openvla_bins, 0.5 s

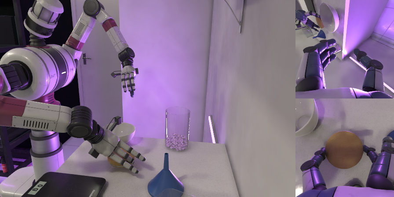R -98 206 828, 42 59 69, 75 19 -63, 91, tips 0 -57 145, 23 95 136, 0 51 147, -23 95 136. L -88 -37 1195, 14 89 -44, 14 43 89, 45, tips 0 33 145, 23 -31 146, 0 -31 146, -23 -31 147. Camera 487, 0 -96 -29

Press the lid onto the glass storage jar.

163 59 131 128 141 132 155 128 128 128 128 119 133 128 128 128 128 119 133 128 128 128 128 128 128 92 128 128 128 128 128 128 128 128 128 128 128 128
